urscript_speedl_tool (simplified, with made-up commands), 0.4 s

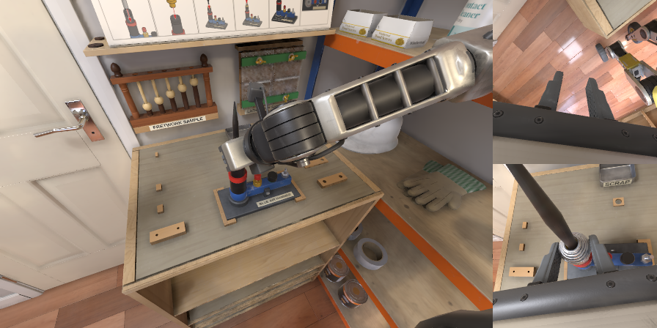R -20 282 322, -36 71 61, 86 0 51, 41. L -363 231 111, 0 100 0, 85 0 -53, 35. Base. Head -13 44. Camera 470, 0 69 72, 100 0 0

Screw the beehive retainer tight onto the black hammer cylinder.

right: speedl(in_tool([-0.001, 0.000, 0.001, -1.04, 0.03, 1.06]), a=5)
right: rq_move(186)
left: speedl(in_tool([0.000, 0.000, 0.000, 0.00, 0.00, 0.00]), a=5)
left: rq_move(174)
set_base([0.000, 0.000, 0.000])
set_head([0.00, 0.00])
